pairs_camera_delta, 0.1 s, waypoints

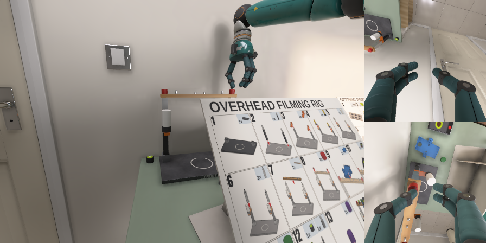R 213 -144 509, -5 99 12, 47 13 -87, 31, tips 0 -25 146, 12 23 147, -12 23 146. L -336 -303 184, -15 82 55, -93 7 -35, 28, tips 0 23 145, 12 -22 147, -12 -22 147. Base. Head -46 11. Camera 268, 0 -98 -18

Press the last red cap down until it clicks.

R: position x=+1 y=+6 z=+0 rotation rx=-0.1 ry=+0.1 rz=-0.3 grip=+1 thumb thumb_x=+0 thumb_y=+0 thumb_z=+0 index index_x=+0 index_y=+0 index_z=+0 middle middle_x=+0 middle_y=-1 middle_z=+0 | L: position x=+0 y=+0 z=+1 rotation rx=-0.2 ry=-0.1 rz=+0.3 grip=-1 thumb thumb_x=+0 thumb_y=+0 thumb_z=+0 index index_x=+0 index_y=+0 index_z=+0 middle middle_x=+0 middle_y=+0 middle_z=+0 | base forward=+1 left=+1 turn_left=+0.0 | head pan=+0.1 tilt=+0.1
